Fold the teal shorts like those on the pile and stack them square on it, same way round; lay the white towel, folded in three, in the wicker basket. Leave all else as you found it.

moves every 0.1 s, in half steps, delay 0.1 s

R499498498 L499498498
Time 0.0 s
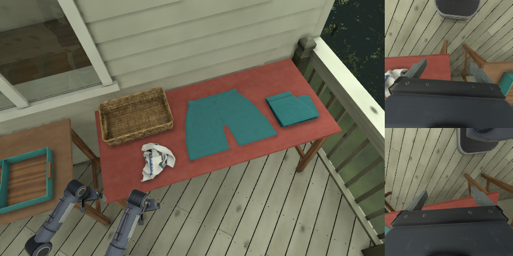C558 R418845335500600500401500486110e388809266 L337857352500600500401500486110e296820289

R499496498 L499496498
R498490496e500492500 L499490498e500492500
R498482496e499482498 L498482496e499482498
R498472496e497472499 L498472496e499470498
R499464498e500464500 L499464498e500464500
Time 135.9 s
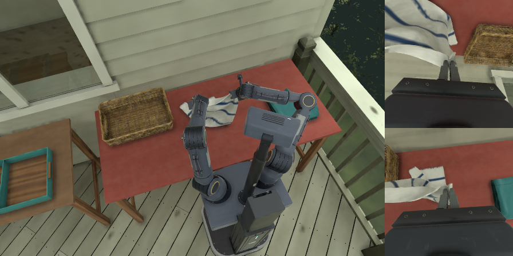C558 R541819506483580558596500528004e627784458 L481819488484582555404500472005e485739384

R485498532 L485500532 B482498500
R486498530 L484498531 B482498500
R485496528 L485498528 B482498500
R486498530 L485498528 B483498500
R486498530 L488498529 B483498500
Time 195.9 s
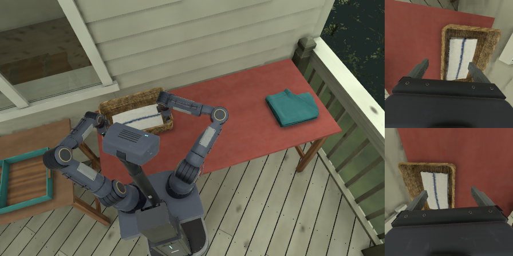C558 R433832482486595528534531411110e515791445 L345832455496595531473469591110e337745365

hold
R501500497
hold
hold
hold
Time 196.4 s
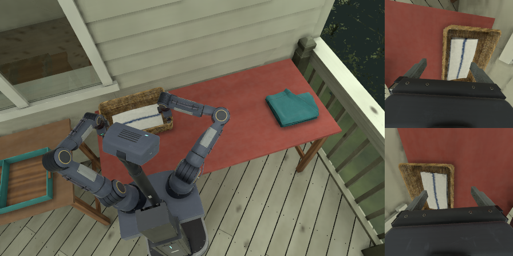C558 R434831480486595528534531411110e516790444 L345831454496595531473469591110e337745365

L500498496
hold
hold
hold
hold
hold
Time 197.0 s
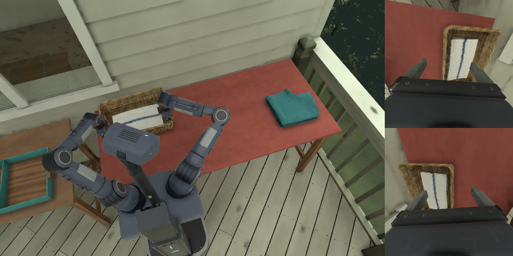C558 R434831480486595528534531411110e516790444 L345831454496595531473469591110e337745364

hold
hold
hold
hold
hold
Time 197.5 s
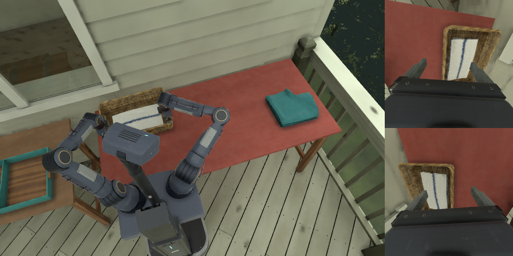C558 R434831481486595528534531411110e516790444 L345831454496595531473469591110e337745364

done
